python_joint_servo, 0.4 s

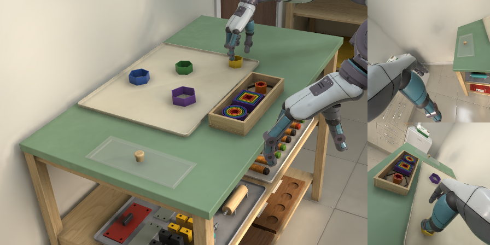R joints 125 74 -77 106 108 -66 -27, 702 -355 79, 1 1 -100, 55 83 1, 37, tips 21 18 153, 21 98 155, 9 54 92. L joints 122 95 -40 135 90 -102 57, 468 442 257, 0 0 -100, -94 -35 0, 119, tips 22 14 152, 30 -130 154, 6 -130 154. Torso joints 267. Base. Camera 492 1254 843, 22 -81 -54, -97 -22 -6
right.servo_j([2.175, 1.294, -1.344, 1.844, 1.891, -1.160, -0.464])
right.gripper.move(0.037)
right.move_thumb(0.021, 0.018, 0.153)
right.move_index(0.021, 0.098, 0.155)
right.move_middle(0.009, 0.054, 0.092)
left.servo_j([2.125, 1.650, -0.705, 2.355, 1.564, -1.789, 1.000])
left.gripper.move(0.119)
left.move_thumb(0.022, 0.014, 0.152)
left.move_index(0.030, -0.130, 0.154)
left.move_middle(0.006, -0.130, 0.154)
torso.move(0.267)
base.move(0.000, 0.000, 0.000)

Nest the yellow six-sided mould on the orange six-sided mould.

right.servo_j([2.159, 1.291, -1.344, 1.751, 1.902, -1.168, -0.530])
left.servo_j([2.126, 1.650, -0.704, 2.353, 1.565, -1.791, 0.999])
